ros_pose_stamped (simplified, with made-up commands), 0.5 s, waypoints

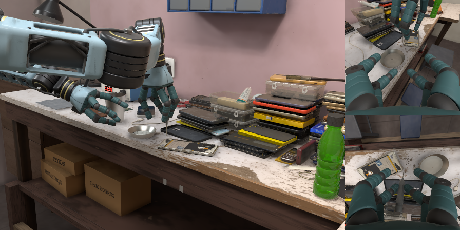R 578 -181 793, 12 -7 -99, 0 100 -7, 44, tips 19 -30 131, 19 30 131, -19 10 129, -19 -14 131. L 514 -62 778, 52 -74 -43, -82 -57 0, 87, tips 19 52 131, 19 -51 131, -19 -18 131, -19 18 131. Camera -100 -897 1070, 68 68 -27, 71 -71 1
right_pose: {position: {x: 0.5780, y: -0.1808, z: 0.7931}, orientation: {x: -0.004, y: 0.998, z: -0.037, w: 0.058}}
right_gripper: {position: 0.0437}
right_thumb: {thumb_x: 0.0187, thumb_y: -0.0300, thumb_z: 0.1313}
right_index: {index_x: 0.0186, index_y: 0.0299, index_z: 0.1313}
right_middle: {middle_x: -0.0186, middle_y: 0.0096, middle_z: 0.1287}
right_ring: {ring_x: -0.0186, ring_y: -0.0142, ring_z: 0.1311}
left_pose: {position: {x: 0.5138, y: -0.0620, z: 0.7775}, orientation: {x: 0.749, y: -0.389, z: 0.476, w: 0.247}}
left_gripper: {position: 0.0865}
left_thumb: {thumb_x: 0.0186, thumb_y: 0.0515, thumb_z: 0.1309}
left_index: {index_x: 0.0186, index_y: -0.0512, index_z: 0.1309}
left_middle: {middle_x: -0.0186, middle_y: -0.0184, middle_z: 0.1310}
left_ring: {ring_x: -0.0186, ring_y: 0.0180, ring_z: 0.1311}

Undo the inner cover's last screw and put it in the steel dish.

right_pose: {position: {x: 0.5822, y: -0.1690, z: 0.7928}, orientation: {x: 0.285, y: 0.956, z: -0.053, w: 0.042}}
right_gripper: {position: 0.0439}
right_index: {index_x: 0.0186, index_y: 0.0301, index_z: 0.1312}
right_middle: {middle_x: -0.0186, middle_y: -0.0051, middle_z: 0.1218}
right_ring: {ring_x: -0.0186, ring_y: 0.0039, ring_z: 0.1232}
left_pose: {position: {x: 0.5140, y: -0.0618, z: 0.7774}, orientation: {x: 0.749, y: -0.389, z: 0.476, w: 0.248}}
left_gripper: {position: 0.0864}
left_thumb: {thumb_x: 0.0186, thumb_y: 0.0512, thumb_z: 0.1311}
left_index: {index_x: 0.0186, index_y: -0.0511, index_z: 0.1309}
left_middle: {middle_x: -0.0186, middle_y: -0.0184, middle_z: 0.1304}
left_ring: {ring_x: -0.0186, ring_y: 0.0184, ring_z: 0.1304}
